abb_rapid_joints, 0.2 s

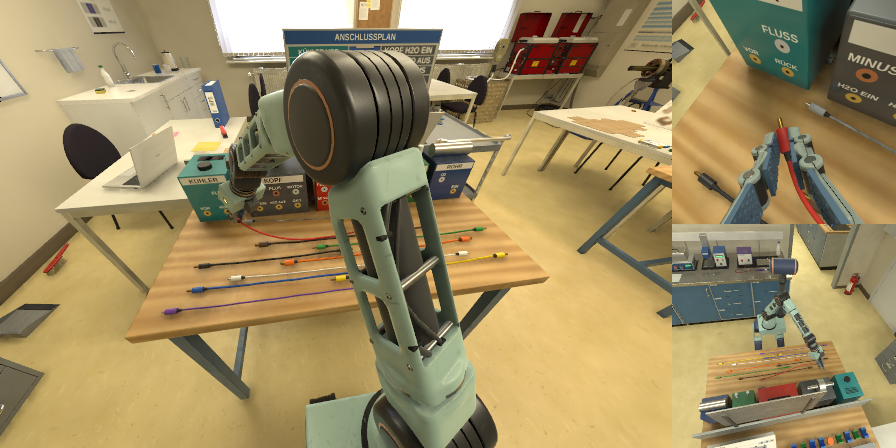R joints -25 25 5 97 14 25 -25, 585 346 104, 42 39 -82, 68 -74 0, 14. Torso joints 252. Base. Head -9 41. Camera 3 122 546, 74 -11 -66, -15 -99 0
MoveAbsJ [-24.6,25.0,5.2,97.0,13.9,24.7,-24.9], vmax, fine, tool0;
g_MoveTo 13.6;
Set_torso [252.2];
Set_base [0.0,0.0,0.0];
Set_head [-8.6,41.3];

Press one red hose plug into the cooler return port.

MoveAbsJ [-39.0,26.3,-6.9,95.1,7.1,23.9,-5.5], vmax, fine, tool0;
g_MoveTo 0.0;
Set_base [-0.1,0.0,0.0];
Set_head [-8.5,41.3];
